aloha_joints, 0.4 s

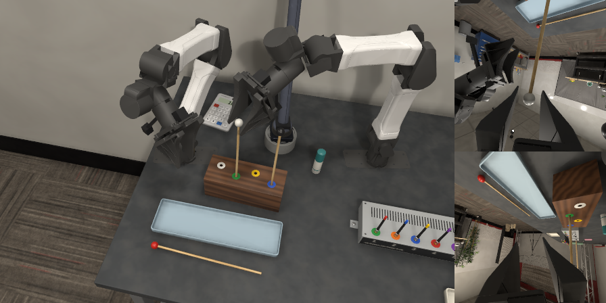R joints -30 -47 124 82 42 -82, 218 -277 190, 58 53 -62, -79 56 -26, 46. L joints 82 0 89 25 117 12, 196 -142 299, 57 -73 -36, 79 62 0, 43. Camera 802 -154 979, -61 -1 -79, -2 100 0
[1.424, 0.006, 1.552, 0.436, 2.048, 0.208, 0.57, -0.518, -0.822, 2.172, 1.423, 0.726, -1.428, 0.61]

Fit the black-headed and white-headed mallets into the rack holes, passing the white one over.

[1.461, -0.072, 1.480, 0.577, 2.053, 0.222, 0.57, -0.519, -0.822, 2.172, 1.423, 0.726, -1.428, 0.61]
